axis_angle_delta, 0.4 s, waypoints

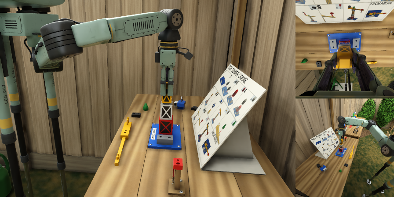R 726 22 936, 0 0 -100, 15 -99 0, 35. Base. Camera 903 -800 1173, -28 91 -31, 95 30 1

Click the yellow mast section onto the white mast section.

position: 0.2 0.1 -2.4; rotation: 0.02 0.98 -0.22 0.3; gripper: 2.5
base: 0.0 0.0 0.0
